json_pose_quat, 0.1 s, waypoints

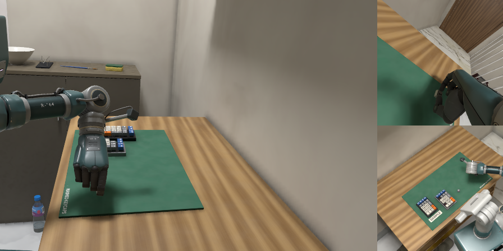R 494 -332 33, 1 -1 -100, 22 -98 1, 4, tips 18 33 106, 18 60 108, 7 44 67, -10 40 60, -21 39 54. Base. Camera 634 -1065 463, 8 95 -32, 99 -5 9
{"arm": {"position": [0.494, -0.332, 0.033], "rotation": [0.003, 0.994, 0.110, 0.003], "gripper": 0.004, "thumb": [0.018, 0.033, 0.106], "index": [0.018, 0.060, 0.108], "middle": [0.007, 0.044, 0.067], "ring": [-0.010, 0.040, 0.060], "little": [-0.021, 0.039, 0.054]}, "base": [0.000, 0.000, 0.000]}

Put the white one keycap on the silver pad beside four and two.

{"arm": {"position": [0.477, -0.251, 0.038], "rotation": [-0.001, 0.879, 0.477, 0.000], "gripper": 0.001, "thumb": [0.019, 0.036, 0.104], "index": [0.018, 0.056, 0.106], "middle": [0.007, 0.045, 0.065], "ring": [-0.010, 0.041, 0.058], "little": [-0.021, 0.040, 0.053]}}
